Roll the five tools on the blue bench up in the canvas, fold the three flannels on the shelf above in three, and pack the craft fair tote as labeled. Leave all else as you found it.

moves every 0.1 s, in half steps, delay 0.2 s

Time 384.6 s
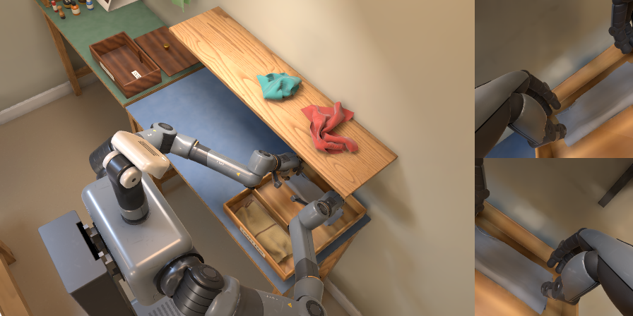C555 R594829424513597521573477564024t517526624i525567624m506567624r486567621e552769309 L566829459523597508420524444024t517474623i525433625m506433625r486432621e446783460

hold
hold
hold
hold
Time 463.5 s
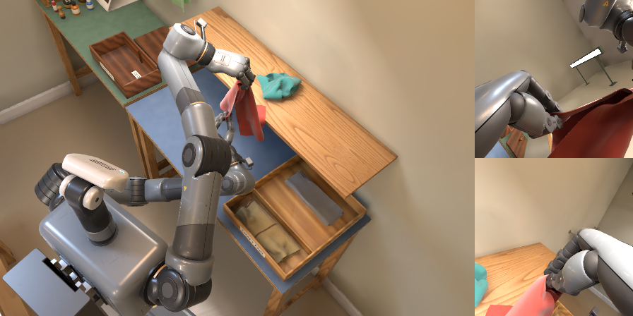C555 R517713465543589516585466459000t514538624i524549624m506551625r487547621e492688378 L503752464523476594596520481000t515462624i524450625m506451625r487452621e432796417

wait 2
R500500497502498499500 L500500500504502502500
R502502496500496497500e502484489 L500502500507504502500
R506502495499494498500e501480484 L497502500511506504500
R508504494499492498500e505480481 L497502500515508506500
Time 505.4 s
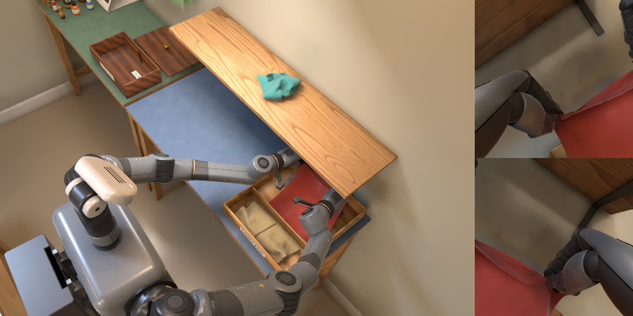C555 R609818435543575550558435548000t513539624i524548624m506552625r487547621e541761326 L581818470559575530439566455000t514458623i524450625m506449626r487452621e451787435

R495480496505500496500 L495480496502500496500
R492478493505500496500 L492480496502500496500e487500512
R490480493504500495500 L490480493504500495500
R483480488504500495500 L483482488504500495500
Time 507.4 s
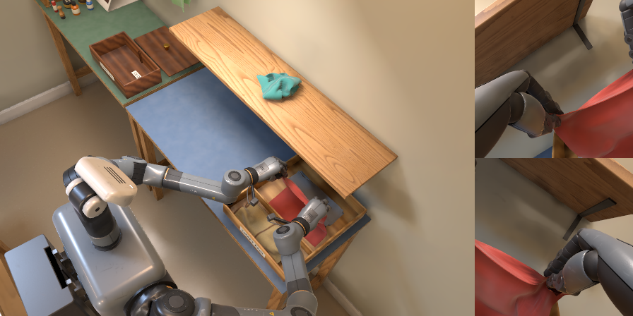C555 R584817416541577548559437550000t513539624i524548624m506552625r487547621e547754301 L556817451557577529438563454000t514458623i524450625m506449626r487452621e425797438

R477520483492500509500e502490496 L477520483494500509500
R478518484490500510500 L478518484492500513500
R481514485488500511500 L481516485492500516500
R482514486487500512500 L482514486490500517500
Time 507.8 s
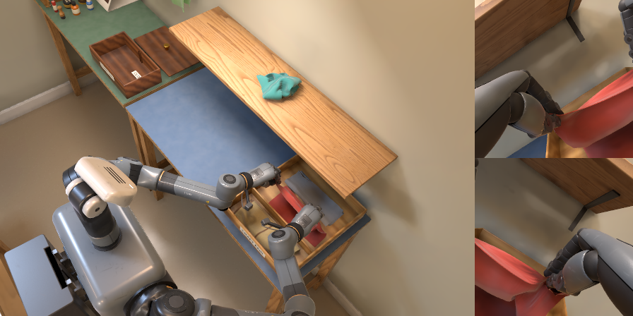C555 R579821412537582544563443553000t513539624i524548624m506552625r487547621e547753300 L551821447552582525434557452000t514458622i524450625m506449626r487452621e422798437

R483512488487500512500 L482512486490500517500
R483512488488500511500 L484510489492500513500e498492511
R487510490490500510500 L487510492493500510500
R492506493492500506500 L491506494496500508500
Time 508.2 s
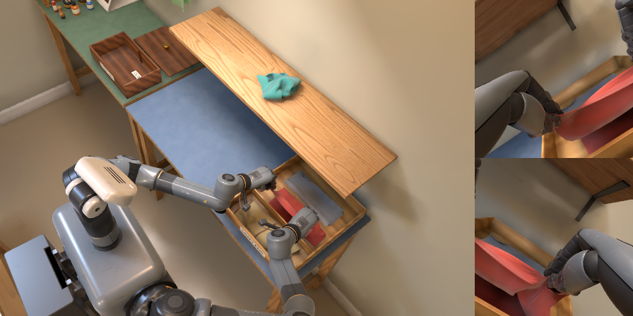C555 R575824409529589536568454558000t513539624i524548624m506552625r487547621e548750299 L547824444542589519428545448000t514458622i524450625m506449626r487452621e421798438

L495502496
hold
L500500500498498501500
hold
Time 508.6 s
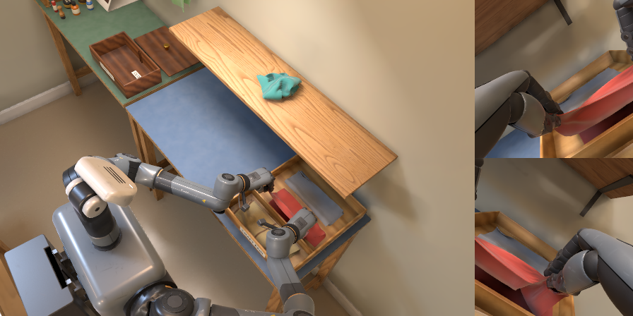C555 R573826407526591532569459560000t513539624i524548624m506552625r487547621e548748299 L545826442538591517426541447000t514458622i524450625m506449626r487452621e421797440

L500500500500500500500
hold
hold
hold
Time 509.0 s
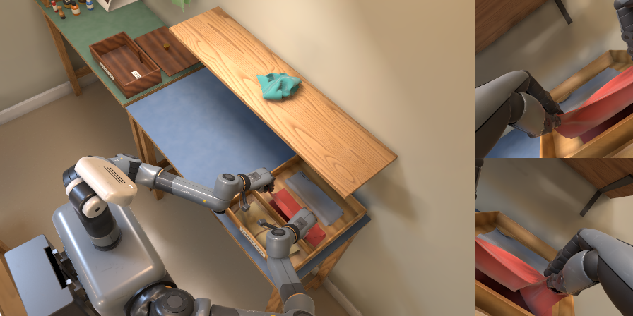C555 R573826407526591532569459560000t513539624i524548624m506552625r487547621e548748299 L545826442538591517426541447000t514458622i524450625m506449626r487452621e421797440

R507494502502500499500 L505494504500498497500
R513486508504498495500 L510490507502496493500
R521478511507494490500 L518484511506494488500
R528474514509492486500 L524480512506494485500
R533468517511492484500e500500500 L528476514507492482500
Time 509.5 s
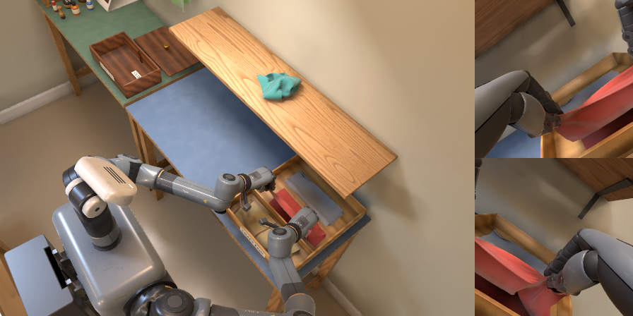C555 R576823409529589535566455560000t513539624i524548624m506552625r487547621e548748298 L548824444542589520429545446000t514458622i524450625m506449626r487452621e422798438

R536466521512492483500e500502503 L531474514505492481500
R537466522511492484500e498508501 L532474516507494482500
R536470521510494487500e499508506 L532474516508496484500
R536470521512496489500e500506510 L533476517509496486500
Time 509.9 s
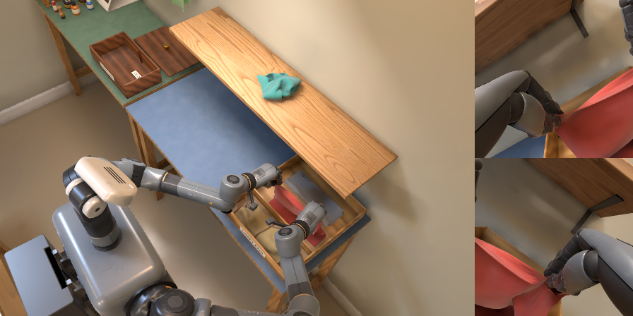C555 R584816414537582544557443559000t513539624i524548624m506552625r487547621e548750299 L555818447552582526439556445000t515458622i524450625m506449626r487452621e426798436

R539470521512498489500 L533478517508498487500
R539472521513500490500 L535476519508498487500
R537474519511500492500 L535478516508500487500
R532476516510498493500 L530480513507500490500
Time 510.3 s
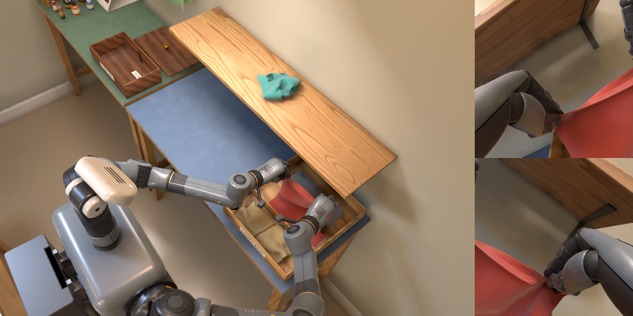C555 R591810418542576550551435556000t513539624i524548624m506552625r487547621e548751300 L561813451558575531445564447000t515458622i524450625m506449626r487452621e431798435

R526482511508498494500 L522488509507500492500
R507496500503500498500 L506498498502500496500
R492510489498502501500 L490512487498500501500
R480518480495500504500e502492489 L477520480496500505500e484506499
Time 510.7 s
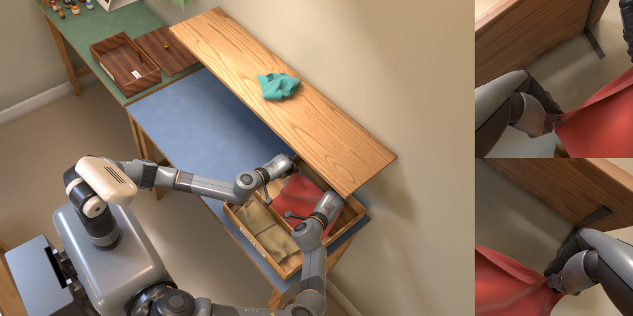C555 R598806421545570555548429552000t513539624i524548624m506552625r487547621e547753303 L567810454563569535450571450000t515458623i524450625m506449626r487452621e436796435

R475522477492500506500 L472524476493500508500
R473524475492500506500 L472524476493500508500
R472528476492500506500 L473526475494500509500
R473528475492502506500 L473526475494500509500
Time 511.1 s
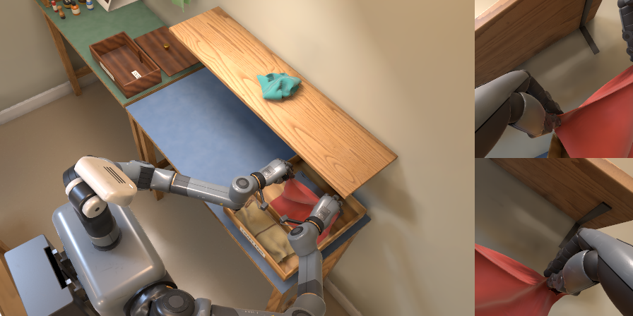C555 R593810417542574552550433554000t513539624i524548624m506552625r487547621e547752301 L562814449560573532447567448000t515458623i524450625m506449626r487452621e433798434

R475526477492502506500 L472526476494500509500
R475524477490500507500 L473524478494500509500
R476522478489500508500e502486493 L476522478493500510500
R480520483490500510500 L478520481491502512500
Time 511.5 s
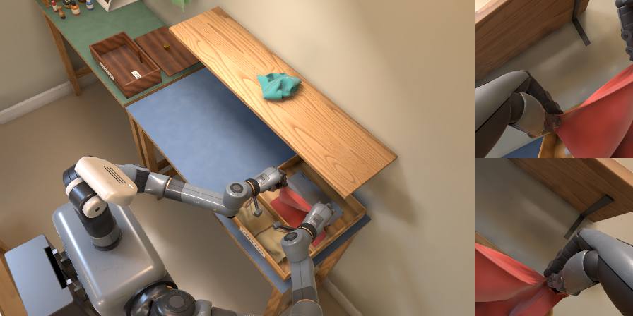C555 R587817411539580547554440558000t513539624i524548624m506552625r487547621e547752296 L556821443554579529442560445000t515458622i524450625m506449626r487452621e427801432

R484516485488500511500 L481518485490502513500
R484516485484502512500 L484516485489500516500e496498505
R484514485484502512500 L485516486489500516500
R486512488487500510500 L487512490491500514500
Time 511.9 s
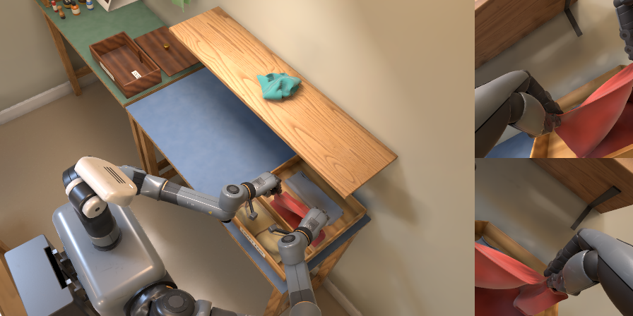C555 R583820407533585540558448563000t513539624i524548624m506552625r487547621e547749295 L552825439548585523437552442000t515458622i524450625m506449626r487452621e425802431

R488510491489500508500 L488510491491500512500
R492506493492500506500 L492504493495500506500
R498504497 L496504498498500504500
R499502498498500501500
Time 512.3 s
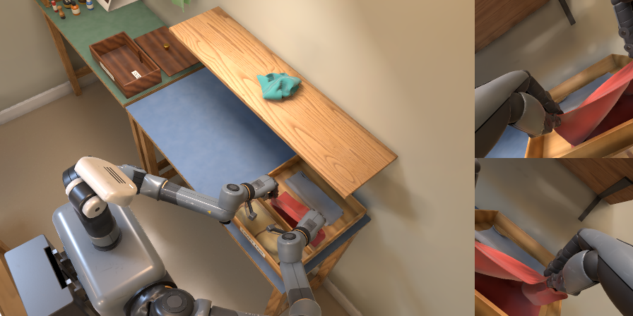C555 R579823405527591532562459567000t513539624i524548624m506552625r487547621e548745295 L549828437540590517432541439000t515458622i524450625m506449626r487452621e425801432

R500500500
hold
hold
hold
hold
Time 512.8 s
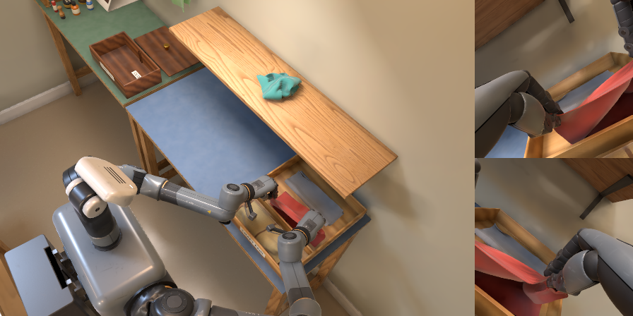C555 R579824404526591531562460567000t513539624i524548624m506552625r487547621e548745296 L549828437539591517432541439000t515457622i524450625m506449626r487452621e425801432

R498504497 L497502500
R494508495497500500500 L496506498498500501500
R491514492 L495510496497500502500
R488518491494500499500 L492512496498500504500
R488522491493502500500 L492514496498500504500
R492522493494502502500e501500512 L496514498496500505500
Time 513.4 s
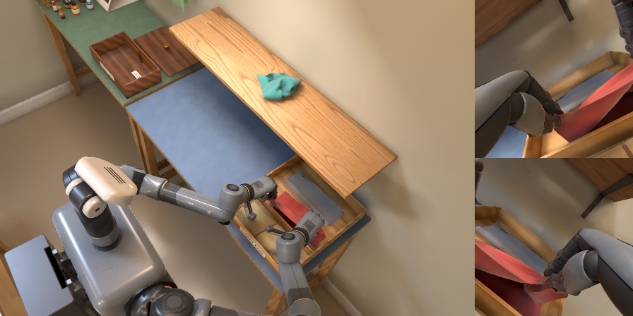C555 R578826403526592530562460568000t513539624i524548624m506552625r487547621e548746296 L548829436538591516432539438000t515457622i524450625m506449626r487452621e425802431

R499524498494500505500e502498516 L502516503495502506500
R506522505492500506500 L508518507493502508500
R510524510490500507500 L510520510493500510500
R515522514489500508500 L511520512493500510500
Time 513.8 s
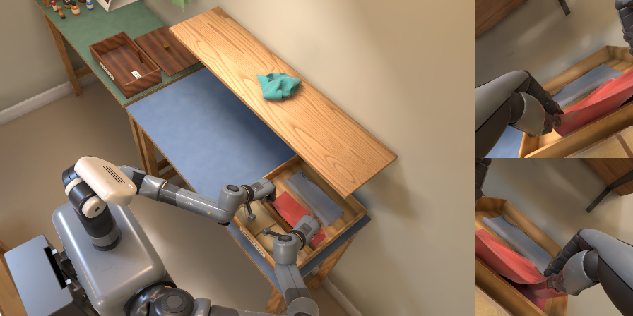C555 R577830402525593525563464569000t513539624i524548624m506553625r487547621e548746298 L547832435535593513430535438000t515457622i524450625m506449626r487452621e425802431

R515524514489500508500 L511522512493502510500
R515524514489500508500 L513522510491502512500
R515522514492500509500 L514518512493502510500
R517520512492500509500 L511516512493502508500
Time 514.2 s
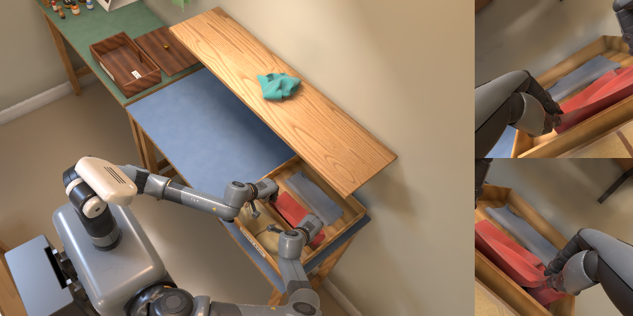C555 R579836404519596518565474571000t513539624i524548624m506553625r487547621e548746304 L550837438528596508427526437000t515457622i524450625m506449626r487452621e429801432

R516518515492500506500 L511514512495500506500
R518514517494500505500 L511512512495500506500
R516516515494502505500 L511512512495502506500
R516514515494502505500 L510512510495502506500
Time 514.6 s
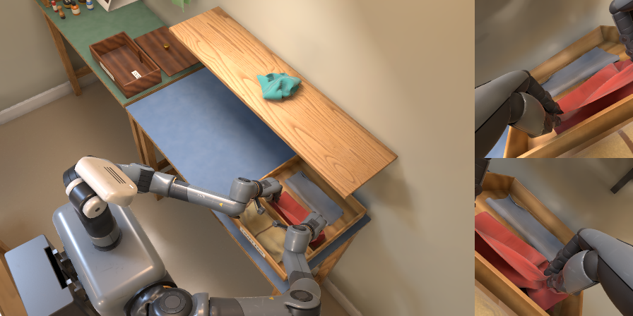C555 R582840407513598512566482573000t513540624i524548624m506553625r487547621e548746311 L552841440522598502425518436000t515457622i524450625m506449627r487452621e433799432

R515512514495500504500 L510512510495500506500
R514510512495500504500 L509510508496500505500
R510508507 L505506504
L502504503
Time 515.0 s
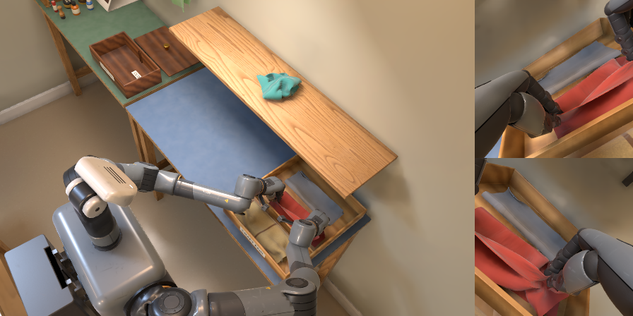C555 R586844411509599507568488573000t513540624i524548624m506553625r487547621e547746319 L555844442517599498424512436000t515457622i524450625m506449627r487452621e438797432

hold
hold
R500500500
hold
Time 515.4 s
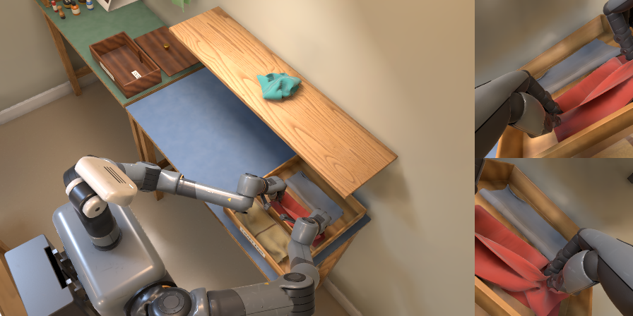C555 R587845412509599506568489573000t513540624i524549624m506553625r487547621e547746320 L555845443516599497424511436000t515457622i524450625m506449627r487452621e438797432

hold
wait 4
R501500502497500502500e498488514 L500500503498500504500
R504500502496500505500e497480522 L502500503496500505500
R506500505495500506500e495480526 L504500505495502506500e512488509
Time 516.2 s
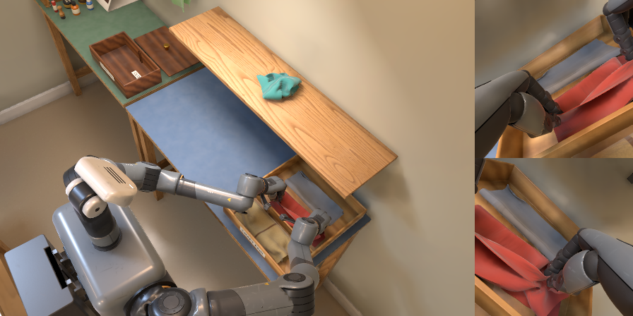C555 R587845412509599506568489573000t513540624i524549624m506553625r487547621e547747320 L555845442516599497424511436000t515457622i524450625m506449627r487452621e438797432

R506500505492500506500 L504502505493502508500
R506500505490500507500 L505500506493502510500
R509500506489500508500 L505500506493500510500
R508500507490500510500e485482549 L506500508493500510500
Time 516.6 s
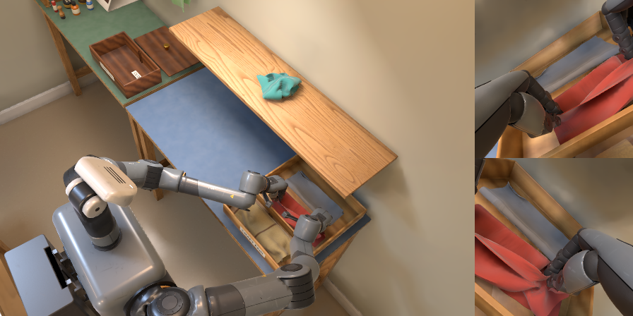C555 R588845412505600502568495573000t513540624i524549624m506553625r487547621e546743326 L556845443512599494423505437000t515457622i524450625m506449627r487452621e441795433

R510498507490500507500e480482550 L506500508491502512500
R509502506489500508500e472484556 L506500508491502512500
R510498507490500507500e467484563 L505500506493502510500
R509496506492502506500e476496538 L503500508493502508500
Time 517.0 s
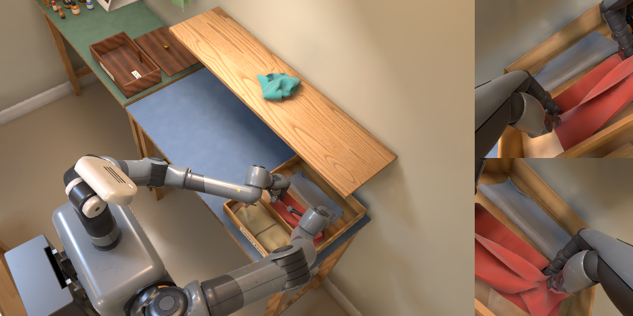C555 R590845413498600495568505573000t513540624i524549624m506553625r487547621e542738336 L557845444504599487422495437000t515457622i524450625m506449627r487452621e445792434

R505498504494502505500e492512516 L502502506495500506500
R502502499495500504500e503516498 L502498503498500504500
R502502496497500502500
hold
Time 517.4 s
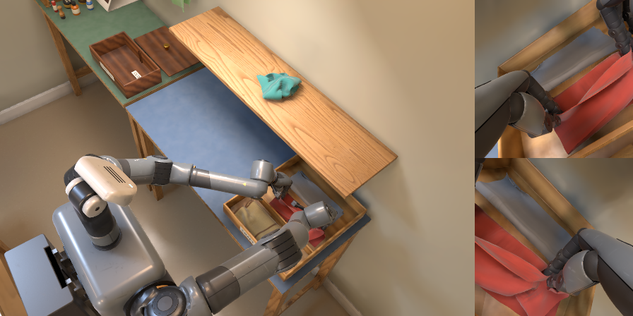C555 R591845415493599490568512572000t513540624i524549624m506553625r487547621e537737345 L558845445498598482422487439000t515457622i524450625m506449627r487452621e449789434

hold
hold
R503502500502500499500t508533484 L498502504t506473486i498520490
R506502501503500498500t507523490i499489495m500494496r500505501e502504493 L501502504502500499500t505482492i499512495m500507495r500495500
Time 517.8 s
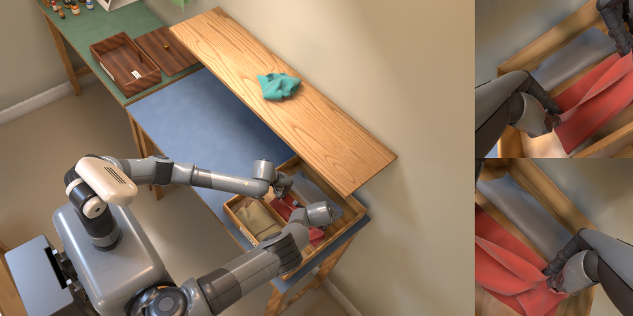C555 R591845415492599489568514572000t513540624i524549624m506553625r487547621e538739344 L558845445497598482422487439000t515457622i524450625m506448627r487452621e450789434

R506502501502500496500t505503497i501506499m500506498r499514501e504506492 L505502504503500498500t503502499i501495500m500494497r499487501
R507500502504500495500t504488500i502516501m500512500r498517500e504504492 L505502504505500496500t502516502i501486500m500485500r499484500
R508502504506500495500t504485501i502518501m500513500r499512500e502504493 L506502505505498494500t502519502i502483500m500484499r499489500
R506502505506500495500t502484501i501516500m500510500r499509499e504508492 L506500505506498491500t502517502i501486499m500489499r499491499
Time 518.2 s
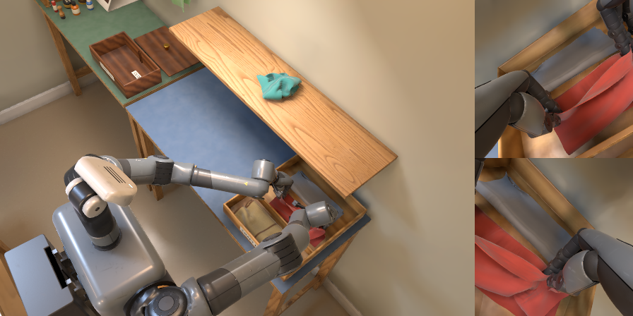C555 R592845415493599490568512573000t513540623i524551625m506555625r487552622e538740343 L559845446498598483422488439000t515456622i524449625m506446626r487447621e450789433

R505502506506500495500t500493500i501506499m500504499e504508492 L506500505505500494500t500507501i501494500m500497499
R504500505506500495500t500499500i500500499r500503500e508510487 L508500504504500495500t500501500i500499500
R505502504505500496500i500498500m500499500e508516484 L508502504504500495500
R508498504505500496500 L508498504504500495500i500501500
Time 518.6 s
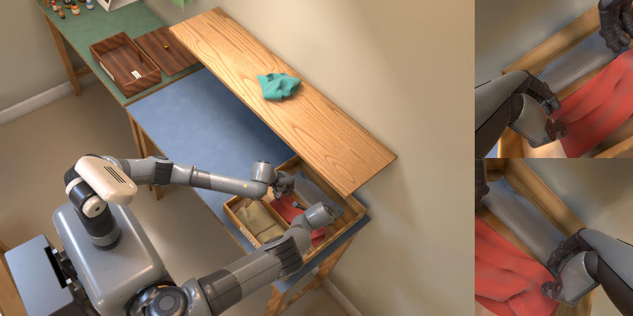C555 R594846417498600494568506573026t517525623i526569624m506568624r486567621e539742341 L560846447503599487422494438027t517475624i525432625m506432625r486433621e450790433

R506500505505500496500 L506500505504498495500t500499500
R506498505505500496500 L508500507504498495500
R506500505505500496500e505520481 L508500507504500495500
R506498505506500495500e508522474 L506496505505500496500
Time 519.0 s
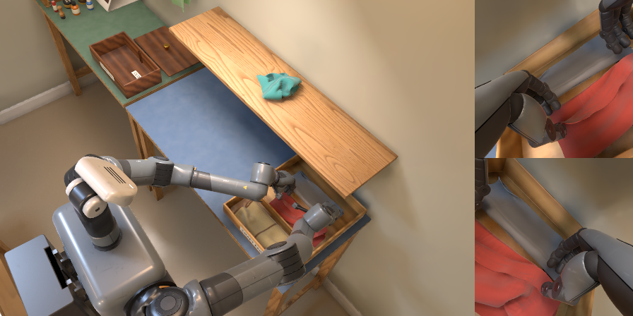C555 R595846418500600497568502573024t517526624i525567624m506567624r486568621e540744339 L562846448507599489422498437025t517474624i525433625m506432625r486432621e450790433

R507494502506500495500e509518476 L505492506506500495500
R507486502506500495500e509510476 L504486505505500494500
R502480503506502495500 L502482506505500494500
R500476503508502497500 L499476506506500495500
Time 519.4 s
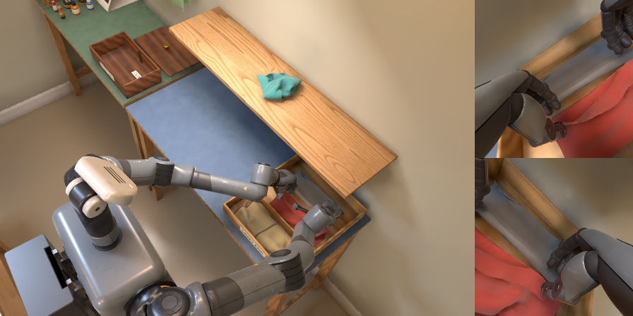C555 R597845419504600502568496573024t517526624i525567624m506567624r486568621e542748334 L564845450511599494422504437024t517474624i525433625m506432625r486432621e449790433

R498474501508502497500 L499474506506500495500
R499474498506502495500 L500472503505500494500
R494474495506502495500 L494472499505502494500
R484474489508502497500 L486474495506502495500
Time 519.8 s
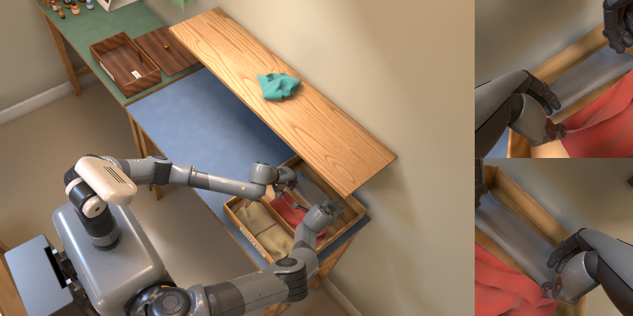C555 R597839420507600507569490572024t517526624i525567624m506567624r486568621e545747328 L564840451515599498423510437024t517474624i525433625m506432625r486432621e448790434

R474472485508502497500 L478474491506502495500
R467472480508502497500 L475470487504502495500
R465472477508502497500 L471470485504502495500e466506515
R465472477508502497500 L471470485506502495500
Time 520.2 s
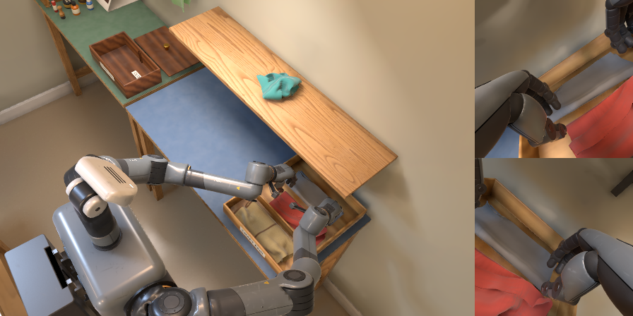C555 R594834418510599511570485570024t517526624i525567624m506567624r486568621e547746321 L562835451518598502422515439024t517474624i525433625m506432625r486432621e444791436

R470474480508502497500 L474476485506502495500
R475480484506502498500e504490472 L479480489505500496500
R484490489 L487488492
R492494496 L495494496
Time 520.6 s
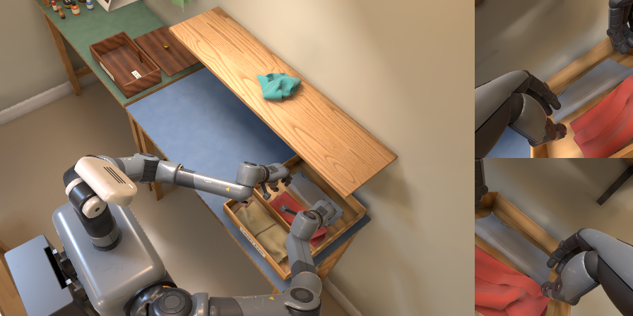C555 R587828413514598517570479568024t517526624i525567624m506567624r486568621e548745310 L556828447522597505422521441024t517474624i525433625m506432625r486432621e436793438

hold
R500500500
hold
hold
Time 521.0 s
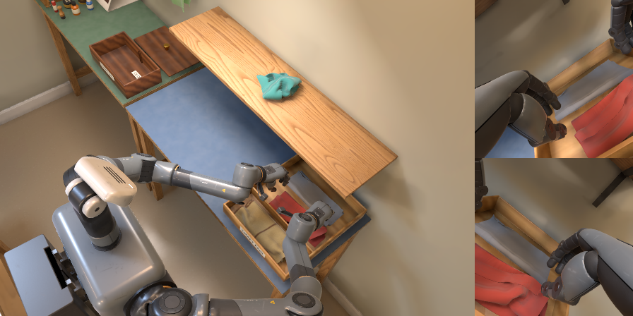C555 R585826412514597518571478567024t517526624i525567624m506567624r486568621e549743308 L554827446523597506423522441024t517474624i525433625m506432625r486432621e435794439

R496496488502498499500t500497500i500503500m500503500r500503500 L500506497t500497500i500503500m500503500r500502500
R492490476506498498500t500492500i501509500m500509500r499508500 L502514493498500504500t500495500i499505500m500505500r500504500
R488484461508496497500t500486500i501514500m500514500r499512500 L505522486496498505500t500495500i499505500m500505500
R487480450509494496500t500487500i501513500m500513500r499512500 L507526482496496508500t500495500i499506500m500505500r500504500
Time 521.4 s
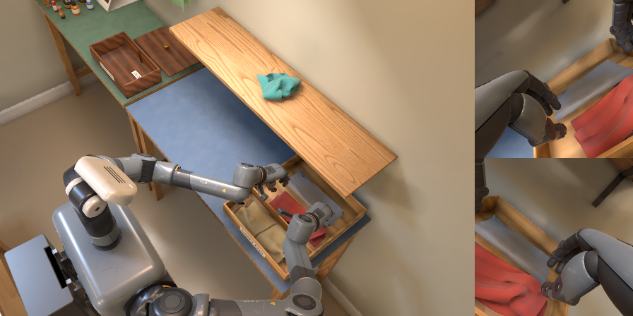C555 R584826410514597520570476567030t517523624i526570625m506570624r485571621e549744304 L554828446522597506422521441019t517471624i525435625m506435625r486434621e435794438

R485480444509494496500 L505530481496498508500t500495500i499506500m500505500r500504500
R483480445509496496500 L504530482496498508500t500495500m500505500r500504500
R485476446509496496500 L504530482496496508500t500492498i500505499m500503499r500505500
R486472442508496494500r500501500 L507532482497496510500t500498500i500501500m500502500r500501500
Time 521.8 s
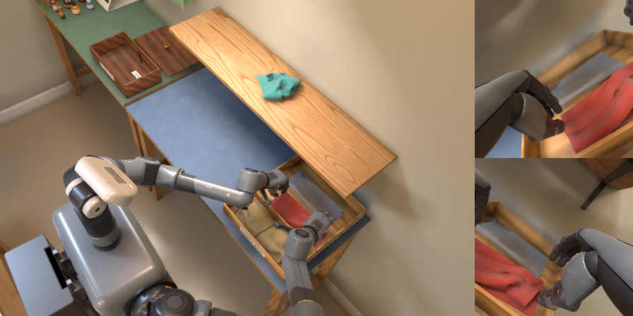C555 R581822400517595526567470568054t517511624i527582625m506582624r484582621e548744293 L556834443517599503422515439008t517466624i525441625m506440625r486438621e438794436

R490466440508496494500e478480431 L507532482496498508500r500502500
R490462440506496495500e476472435 L505530484496498508500e517498490
R491460442506496495500e472472436 L503526488498498507500e514496492
R491458442506496495500 L502520493498498504500
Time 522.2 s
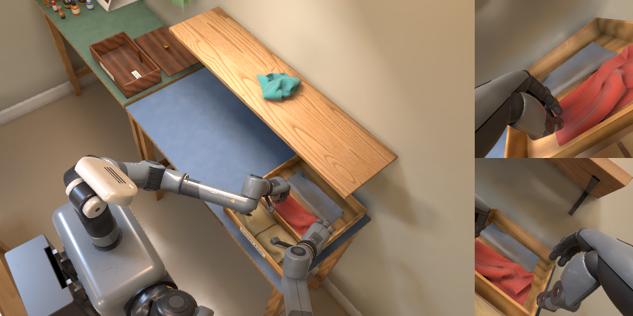C555 R579815388520593532563463568056t517510624i527583625m506583624r484583621e544741278 L557841439510599501423508437003t517463624i524443625m506443625r486441621e442795432

R492458440506496495500 L499518496
R492456440506496495500 L499514498
R494460442506496495500 L500514500
R493462448506496495500 L500512500
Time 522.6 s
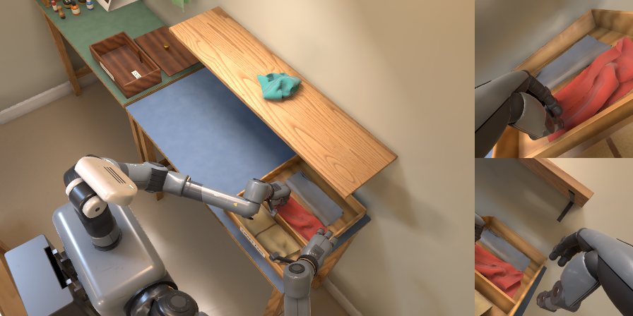C555 R577805376523590537560457567056t517510624i527583625m506583624r484583621e536735264 L557845437507600499424505436003t517463624i524443625m506443625r486442621e444795430

R494466452506498495500 L500512500
R495472461505498496500 L498510501
R498480474 L500506500
R498490487503498500500
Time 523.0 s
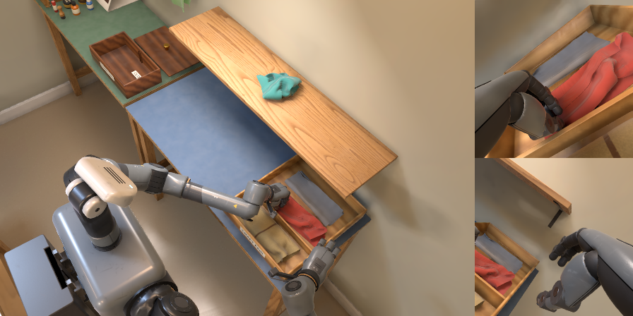C555 R576797365526587542557451566056t517510624i527583625m506583624r484583621e527729254 L557848437507600500424505436003t517463624i524443625m506443625r486442621e444795430

L500502500
R500500500500500500500
Lt499501500
R500500500
